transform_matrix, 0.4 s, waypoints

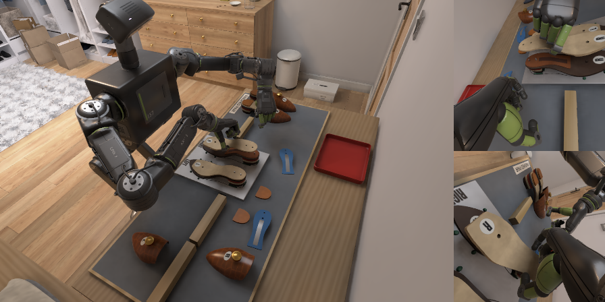R 397 43 99, 47 0 -88, -1 100 0, 31, tips 15 15 109, 16 76 107, 6 45 63, -11 43 56, -22 42 51. L 430 215 91, -14 0 -99, -57 82 8, 27, tips 17 -18 107, 17 -76 107, 6 -44 74, -10 -40 66, -21 -39 60. Base. Camera 758 -614 775, -37 62 -69, 88 47 -5
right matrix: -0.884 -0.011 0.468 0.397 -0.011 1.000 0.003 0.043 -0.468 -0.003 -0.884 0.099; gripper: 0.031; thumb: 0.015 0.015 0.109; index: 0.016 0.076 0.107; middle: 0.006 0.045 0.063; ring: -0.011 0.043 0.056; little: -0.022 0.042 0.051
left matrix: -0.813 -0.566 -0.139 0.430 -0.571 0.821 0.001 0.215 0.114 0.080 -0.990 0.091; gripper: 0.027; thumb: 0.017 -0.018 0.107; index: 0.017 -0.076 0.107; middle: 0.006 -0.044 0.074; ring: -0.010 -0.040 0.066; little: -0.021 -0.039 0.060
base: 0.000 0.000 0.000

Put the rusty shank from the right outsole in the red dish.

right matrix: -0.888 -0.013 0.459 0.396 -0.014 1.000 0.000 -0.079 -0.459 -0.007 -0.888 0.104; gripper: 0.015; thumb: 0.016 0.028 0.106; index: 0.018 0.064 0.104; little: -0.021 0.042 0.051
left matrix: -0.842 -0.530 -0.105 0.428 -0.533 0.846 0.008 0.201 0.085 0.063 -0.994 0.105; thumb: 0.016 -0.017 0.106; middle: 0.006 -0.044 0.075; ring: -0.010 -0.040 0.067
